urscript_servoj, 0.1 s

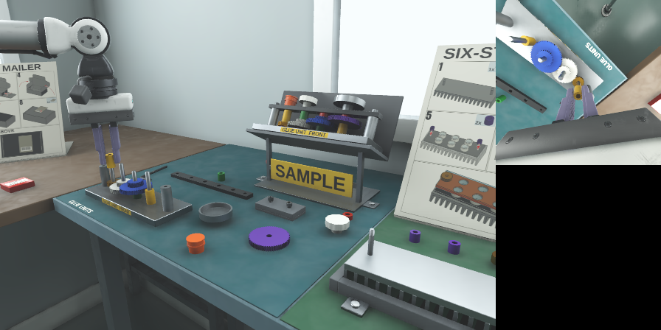R joints -83 95 91 124 86 87 94, 613 140 80, 0 1 -100, -70 71 1, 15. Torso joints 633. Base. Camera 165 -443 269, 82 49 -30, 50 -87 -4
servoj([-1.4420, 1.6643, 1.5844, 2.1712, 1.5057, 1.5119, 1.6372])
rq_move(221)
set_torso([0.633])
set_base([0.000, 0.000, 0.0000])

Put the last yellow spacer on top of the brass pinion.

servoj([-1.4385, 1.6393, 1.6336, 2.1720, 1.5547, 1.4851, 1.6331])
rq_move(255)
